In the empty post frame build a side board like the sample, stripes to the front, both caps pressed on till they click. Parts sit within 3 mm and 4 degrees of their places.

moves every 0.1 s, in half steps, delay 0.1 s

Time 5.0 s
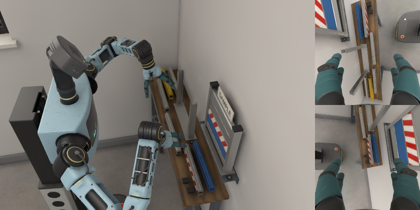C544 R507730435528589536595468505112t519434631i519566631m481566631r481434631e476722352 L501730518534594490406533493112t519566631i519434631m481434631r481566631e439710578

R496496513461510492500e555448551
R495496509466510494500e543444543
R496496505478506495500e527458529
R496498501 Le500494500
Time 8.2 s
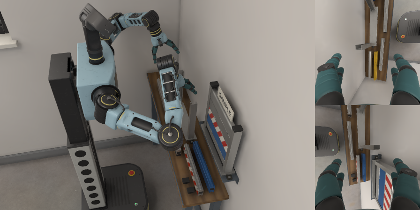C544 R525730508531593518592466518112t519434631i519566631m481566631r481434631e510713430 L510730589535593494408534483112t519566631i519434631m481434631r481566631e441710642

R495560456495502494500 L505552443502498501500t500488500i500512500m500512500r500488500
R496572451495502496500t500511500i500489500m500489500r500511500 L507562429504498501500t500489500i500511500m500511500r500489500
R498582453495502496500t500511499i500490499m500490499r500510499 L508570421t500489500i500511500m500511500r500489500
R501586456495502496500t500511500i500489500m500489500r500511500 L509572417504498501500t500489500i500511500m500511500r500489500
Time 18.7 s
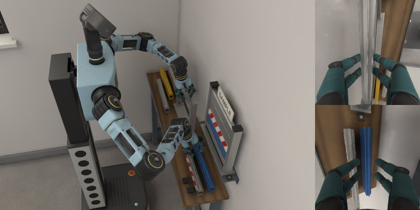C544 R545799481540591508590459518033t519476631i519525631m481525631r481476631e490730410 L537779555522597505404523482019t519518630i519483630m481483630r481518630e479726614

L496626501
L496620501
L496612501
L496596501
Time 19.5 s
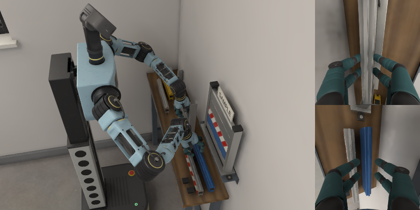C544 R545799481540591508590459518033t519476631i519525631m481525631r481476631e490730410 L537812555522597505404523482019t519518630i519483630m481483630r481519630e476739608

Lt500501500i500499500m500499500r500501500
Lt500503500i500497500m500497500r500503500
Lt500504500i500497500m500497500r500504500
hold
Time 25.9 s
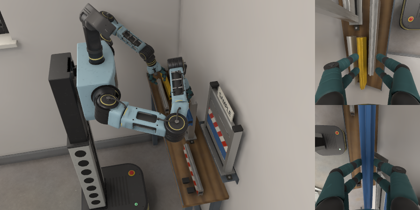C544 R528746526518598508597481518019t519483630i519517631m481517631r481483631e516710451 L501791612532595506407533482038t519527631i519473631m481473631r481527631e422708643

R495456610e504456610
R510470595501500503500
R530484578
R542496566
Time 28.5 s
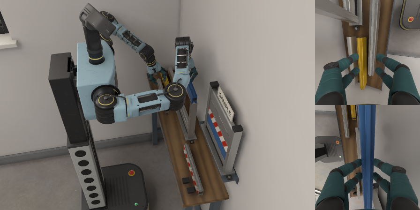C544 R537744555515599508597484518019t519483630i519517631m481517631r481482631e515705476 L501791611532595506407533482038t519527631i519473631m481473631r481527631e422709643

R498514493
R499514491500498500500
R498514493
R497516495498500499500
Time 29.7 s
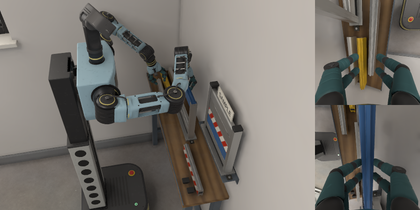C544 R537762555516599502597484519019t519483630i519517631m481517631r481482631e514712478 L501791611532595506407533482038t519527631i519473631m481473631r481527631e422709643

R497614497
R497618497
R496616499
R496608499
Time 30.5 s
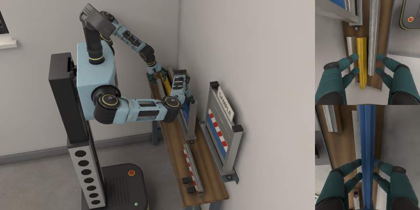C544 R537795555516599502597484519019t519483630i519517631m481517631r481482631e510726480 L501791611532595506407533482038t519527631i519473631m481473631r481527631e422709643

R499530497t500506498i500490496m500490496r500510496
Rt500499500i500501500m500501500r500499500
Rt500497500i500503500m500503500r500497500
R497502497t500495500i500505500m500505500r500496500
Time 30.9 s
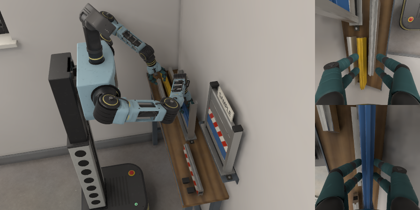C544 R537799555516599503597484519024t519480630i519520631m481520631r481480631e508729481 L500791611532595506407533482038t519527631i519473631m481473631r481527631e422709643

Rt500493500i500507500m500507500r500493500
Rt500495500r500495500
Ri500503500m500503500
R499498497
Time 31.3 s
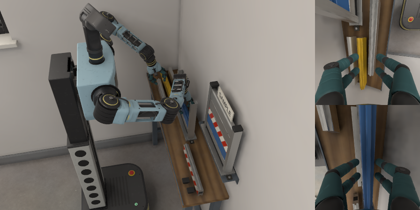C544 R537800555516599503597484519036t519474630i519526631m481526631r481474631e508729481 L501791611532595506407533482038t519527631i519473631m481473631r481527631e422709643

Rt500500501
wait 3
R499474497e507482498
R495452494t500499500i500501500m500501500r500499500
R479436479501500498500
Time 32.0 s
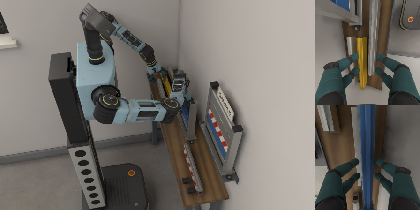C544 R537797555516599503597483519036t519474631i519526631m481526631r481474631e509727480 L501791611532595506407533482038t519527631i519473631m481473631r481527631e422709643

R459440458
R435460432501500496500
R421482411502500494500
R423498390500500494500e512502393
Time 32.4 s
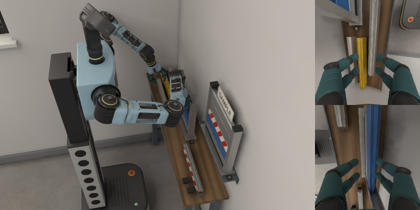C544 R528789546519598504596480519038t519473631i519527631m481527631r481473631e513725468 L501791611532595506407533482038t519527631i519473631m481473631r481527631e422709643

R435506377500502494500e504502386
R461508369500502494500e496496377
R486510364500502494500e487490372
R505512361500500494500e478484370
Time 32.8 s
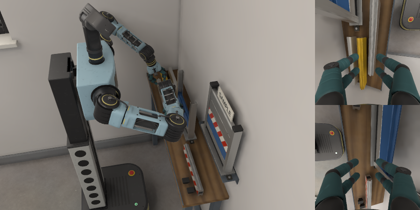C544 R521790529523597505595476518038t519473631i519527631m481527631r481473631e514725453 L501791611532595506407533482038t519527631i519473631m481473631r481527631e422709643

R518512361500500494500
R524512361500500494500
R530514363500502494500
R537520373502502494500
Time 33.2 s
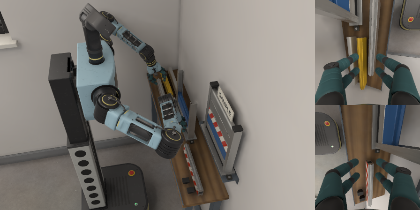C544 R524792506527596506594472518038t519473631i519527631m481527631r481473631e508723431 L501791611532595506407533482038t519527631i519473631m481473631r481527631e422709643

R546526385502502494500
R555534398e452482433
R559536410499500496500e462486453
R554534429499500496500e474490469
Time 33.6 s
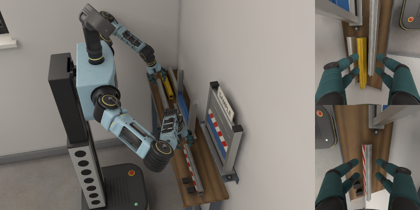C544 R533797485530595506594469517038t519473631i519527631m481527631r481473631e497719412 L500791611532595506407533482038t519527631i519473631m481473631r481527631e422709643

R541526448e484494483
R524516470
hold
hold
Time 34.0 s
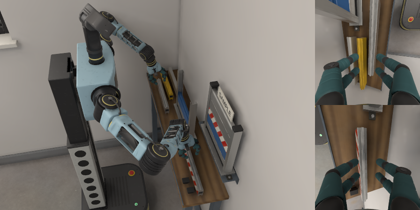C544 R539801479531595506593468517038t519473631i519527631m481527631r481473631e495718410 L501791611532595506407533482038t519527631i519473631m481473631r481527631e422709643

hold
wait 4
R499500502
hold
hold
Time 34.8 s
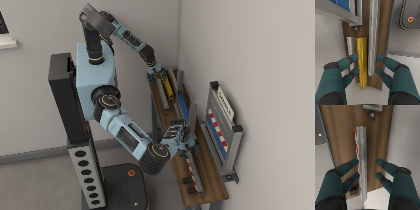C544 R539801479531595506593468517038t519473631i519527631m481527631r481473631e495718410 L501791611532595506407533482038t519527631i519473631m481473631r481527631e422709643

R498498499
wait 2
R501512484
R504528468501500498500
R506544454
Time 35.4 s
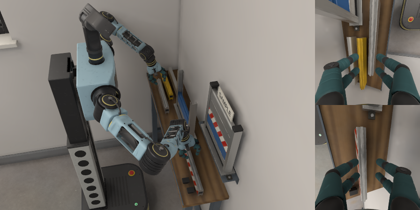C544 R539802478532595506593468517038t519473631i519527631m481527631r481473631e494719409 L501791611532595506407533482038t519527631i519473631m481473631r481527631e422709643

R507550450
R508550454
R504546466
R503542476
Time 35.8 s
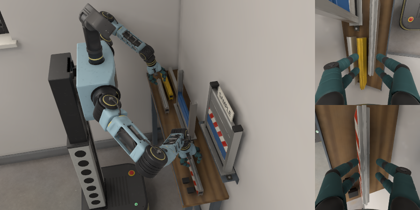C544 R541810470532595507593467517038t519473631i519527631m481527631r481473631e492720408 L501791611532595506407533482038t519527631i519473631m481473631r481527631e422709643

R501536484
R499524489
hold
hold
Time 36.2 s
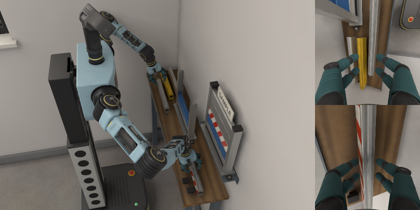C544 R541816468532595507593467517038t519473631i519527631m481527631r481473631e492722408 L501791611532595506407533482038t519527631i519473631m481473631r481527631e422709643

Rt500506500i500495500m500495500r500506500
Rt500504499i500496499m500496499r500504499
Rt500512496i500482495m500482495r500518495
Rt500505500i500496500m500496500r500504500
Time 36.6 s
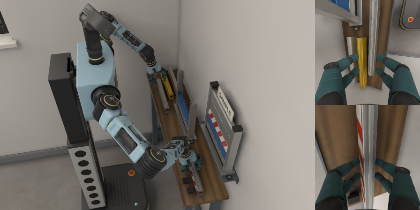C544 R541816467532594506593467517031t519477631i519524631m481524631r481477631e491722408 L501791611532595506407533482038t519527631i519473631m481473631r481527631e422709643

Rt500500501i500503501m500503501r500499501
Rt500508498i500487496m500487496r500514496
Rt500519491i500469485m500469485r500530485
Rt500526486i500460475m500460475r500539476
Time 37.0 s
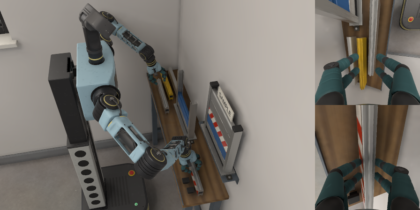C544 R541816467532595506593467517024t519481631i519521630m481521630r481481630e491722408 L501791611532595506407533482038t519527631i519473631m481473631r481527631e422709643

Ri500463477m500463477
Rt500524488i500464478m500464478
hold
hold
R498476499
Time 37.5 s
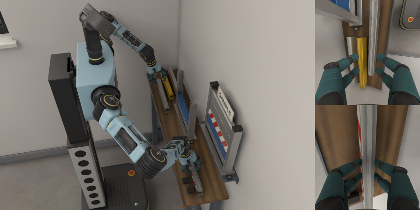C544 R541816467532595506593467517019t519482629i519518629m481518629r481482630e491722408 L501791611532595506407533482038t519527631i519473631m481473631r481527631e422709643

R498448499
R498418499
R496398499
R495384503
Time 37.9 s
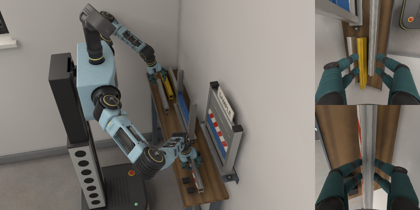C544 R541807467532594507593467517019t519482629i519518629m481518629r481482630e490719406 L501791611532595506407533482038t519527631i519473631m481473631r481527631e422709643

R490376505499500502500e482454478
R486370510501500504500
R481368519
R477374539502500507500
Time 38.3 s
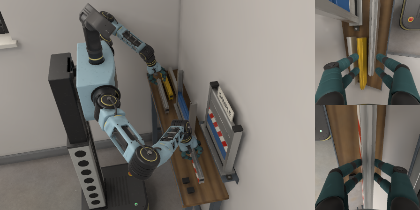C544 R539784469531595507593468517019t519482629i519518629m481518629r481482630e485711401 L501791611532595506407533482038t519527631i519473631m481473631r481527631e422709643

R474384563
R474404590502498507500
R474422609e577482562
R475434620
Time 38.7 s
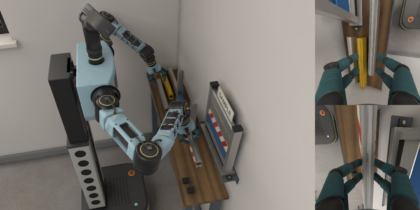C544 R536769479528596508594471517019t519482629i519518629m481518629r481482630e489708403 L501791611532595506407533482038t519527631i519473631m481473631r481527631e422709643

R474438624501500503500
R473440626501500503500
R473440626
R473442626501498503500e565478614
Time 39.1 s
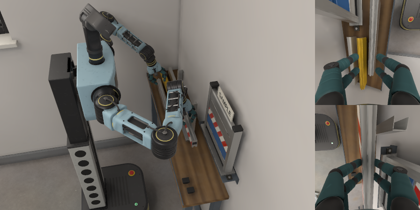C544 R532759500527596508595472517019t519482629i519518629m481518629r481482630e504705418 L501791611532595506407533482038t519527631i519473631m481473631r481527631e422709643

R474442624503498503500e553470619
R474442624
R474442624
R476442624503500503500
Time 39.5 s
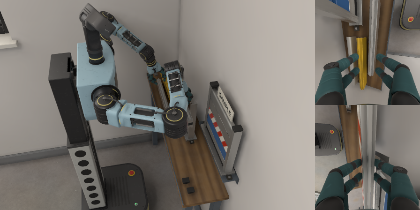C544 R529749521525596509595474517019t519482629i519518629m481518629r481482630e514701437 L501791611532595506407533482038t519527631i519473631m481473631r481527631e422709643

R482448620
R496460608
R513474592
R531486577
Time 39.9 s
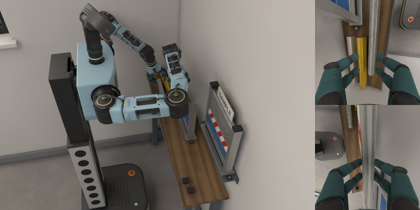C544 R527741541523597509595476517019t519482629i519518629m481518629r481482630e517697458 L501791612532595506407533482038t519527631i519473631m481473631r481527631e422709643

R541496563
R545504550
R541506538e492496539
R526504523e495500524
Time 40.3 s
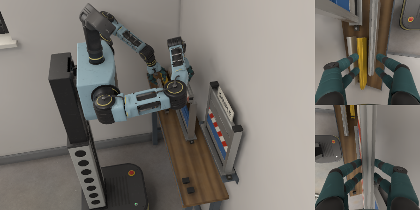C544 R533741552523597509596476517019t519482629i519518629m481518629r481482630e516697470 L501791611532595506407533482038t519527631i519473631m481473631r481527631e422709643

R514500509e497496510
hold
hold
hold
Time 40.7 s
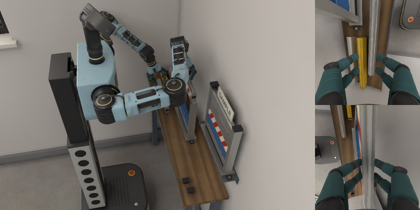C544 R536742555523597510595475517019t519482629i519518629m481518629r481482630e515696473 L501791611532595506407533482038t519527631i519473631m481473631r481527631e422709643

hold
R499498497
hold
R501502498499498502500
R504506499501498504500
R504508499
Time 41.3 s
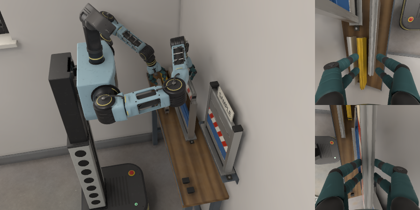C544 R536742555523597510595475517019t519482629i519518629m481518629r481482630e515696473 L501791611532595506407533482038t519527631i519473631m481473631r481527631e422709643

R503510499499500504500
R499514497499500502500
R497516497
R497516495
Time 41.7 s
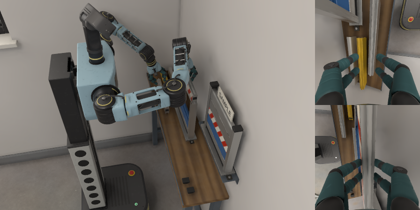C544 R537744555521597509596478518019t519482629i519518629m481518629r481482630e515698474 L501791611532595506407533482038t519527631i519473631m481473631r481527631e422709643

R497514495
R498514493
R499514491
R498514493
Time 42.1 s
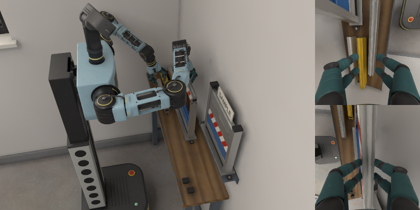C544 R537747555521597510596478518019t519482629i519518629m481518629r481482630e516699473 L501791611532595506407533482038t519527631i519473631m481473631r481527631e422709643

R499516496498500499500
R498522499496500499500
R497528501494500498500
R497534503492500498500
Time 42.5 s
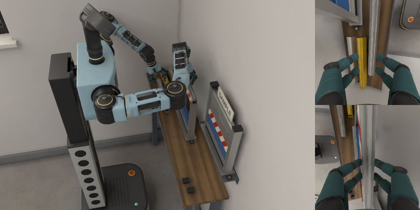C544 R537750554521597509596478518019t519482629i519518629m481518629r481482630e516700473 L501791611532595506407533482038t519527631i519473631m481473631r481527631e422709643

R495540503
R496550501496500499500
R498558499498500499500
R498576499
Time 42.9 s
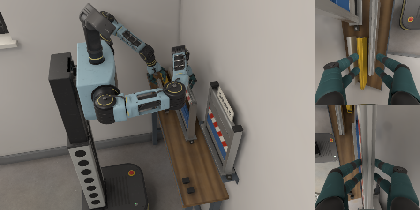C544 R537757555522597505596478519019t519482629i519518629m481518629r481482630e515703476 L501791611532595506407533482038t519527631i519473631m481473631r481527631e422709643

R496594499e496542507
R496602499e495544511
R496600499e493542508
R496584499
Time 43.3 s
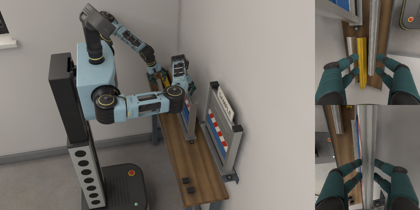C544 R537772555522597504596478519019t519482629i519518629m481517629r481482630e514710477 L501791611532595506407533482038t519527631i519473631m481473631r481527631e422709643

R496570499
R496554499
R498544499t500518492i500471485m500471485r500529485
R498528499t500506498i500490496m500490496r500511496
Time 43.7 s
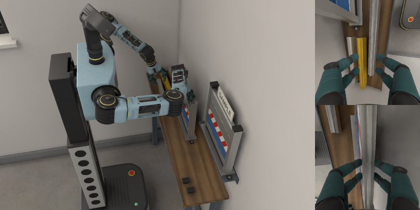C544 R537786555522597504596478519019t519482629i519518629m481517629r481482630e513717478 L501791611532595506407533482038t519527631i519473631m481473631r481527631e422709643

Rt500499500i500501500m500501500r500499500
Rt500497500i500503500m500503500r500497500
Rt500497500i500503500m500503500r500497500
R499502497
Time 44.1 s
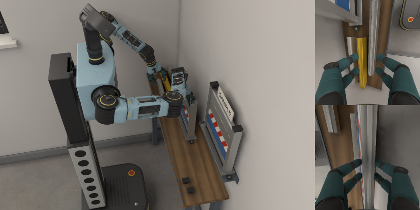C544 R537788555522597505596478519024t519480630i519520630m481520630r481480630e513718479 L500791611532595506407533482038t519527631i519473631m481473631r481527631e422709643

hold
Rt500498501i500502501m500502501r500497501
Rt500497501i500503501m500503501
Rt500497501i500503501m500504501r500497500
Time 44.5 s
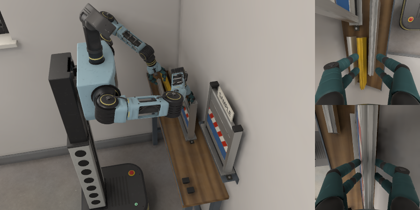C544 R537789555522597504596478519028t519478630i519522630m481522630r481478630e513718479 L501791611532595506407533482038t519527631i519473631m481473631r481527631e422709643

Ri500503501r500498500
hold
R499498497t500499500r500499500
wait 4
R499498496
hold
hold
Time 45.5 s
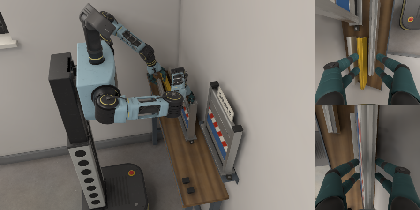C544 R537789555522597504596478519035t519474631i519525631m481525631r481474631e513718478 L501791611532595506407533482038t519527631i519473631m481473631r481527631e422709643

hold
hold
R497474497 L505510478500502500500
R495450494500498500500t500498500i500502500m500502500r500498500 L513522458
R489434480498490499500 L523536434
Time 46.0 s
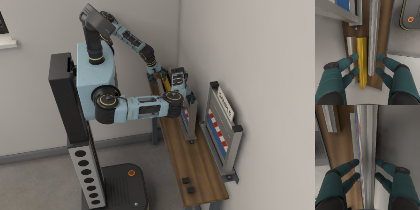C544 R537788555522597504596478519035t519474631i519525631m481525631r481474631e513717478 L501791611532595506407533482038t519527631i519473631m481473631r481527631e422709643

R485432462494480498500e516456461 L529544419
R475450440490468497500 L526542424
R469468425489460496500 L519532439e557538486
R462482419487456496500 L510518461501502498500
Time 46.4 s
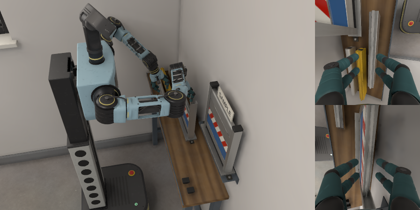C544 R535777550523597505593477528039t519472631i519527631m481527631r481473631e516711472 L505798600532595506407532483038t519527631i519473631m481473631r481527631e433718642

R461486417487454496500
R461490417487454496500
R463492415487454496500
R467492417485454495500
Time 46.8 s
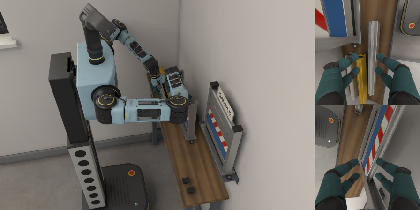C544 R528775535525597504580477556039t519472631i519527631m481527631r481473631e517707456 L507801595532594506407533483038t519527631i519473631m481473631r481527631e437720641

R470494415485454495500
R476496415485454495500
R479498414487454496500
R483500413486454498500
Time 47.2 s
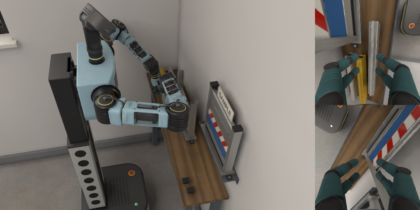C544 R524774522528596504561479576039t519472631i519527631m481527631r481473631e516704443 L507801595532594506407533484038t519527631i519473631m481473631r481527631e437720641

R487502414487454496500e476478421
R493504414485454495500e472480420
R498506413485454495500
R504506413485454495500
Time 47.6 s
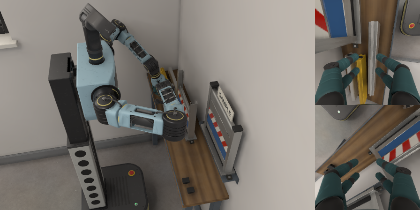C544 R522774509529596505541483590039t519472631i519527631m481527631r481473631e512702433 L507801595532594506407533484038t519527631i519473631m481473631r481527631e437720641

R508508413487454496500
R512510414487454496500
R515512412487456496500
R518514414487456496500
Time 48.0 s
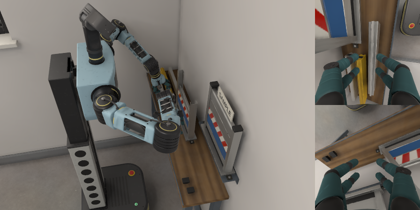C544 R523775495530595505515490598039t519472631i519527631m481527631r481473631e505701419 L507801595532594506407533484038t519527631i519473631m481473631r481527631e437720641

R520514416487456494500
R519512424487460494500
R515510438489468495500
R508506461492480498500
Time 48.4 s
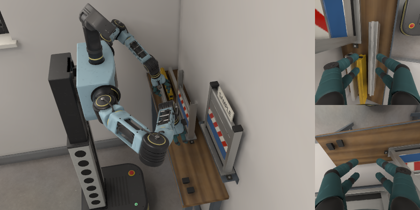C544 R527777481531595506490497599039t519472631i519527631m481527631r481473631e493702406 L507801595532594506407533484038t519527631i519473631m481473631r481527631e437720641

R502504480496490499500
hold
hold
hold
